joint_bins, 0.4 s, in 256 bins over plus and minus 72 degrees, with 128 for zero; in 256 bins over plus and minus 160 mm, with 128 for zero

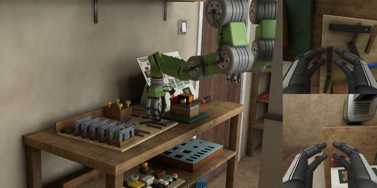R joints 51 -18 71 65 72 -162 -69, 326 -502 137, 0 0 -100, 1 100 0, 14, tips 18 -15 146, 18 15 146, -18 15 147, -18 -15 147. L joints -22 -17 77 34 38 -114 -22, 469 36 30, 0 0 -100, -13 99 0, 25, tips 18 20 147, 18 -20 147, -18 -20 147, -18 20 147. Torso joints 778. Base. Camera -511 1512 536, 57 -79 -22, -81 -59 2

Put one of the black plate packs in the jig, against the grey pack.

128 128 128 128 128 128 128 29 128 128 128 128 128 128 128 128 128 128 128 128 128 129 126 128 127 130 127 49 128 128 128 128 128 128 128 128 128 128 128 128 128 128 128 128
